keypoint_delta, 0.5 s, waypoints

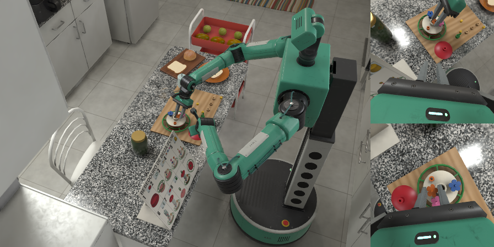R -60 1548 1427, -27 91 -31, -75 0 66, 28. L 33 1447 1219, -21 82 53, 92 -1 38, 22. Base. Camera 1647, -1 75 66, 100 1 0

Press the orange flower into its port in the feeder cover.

R478507475496501504503501498 L500500500 B500500500
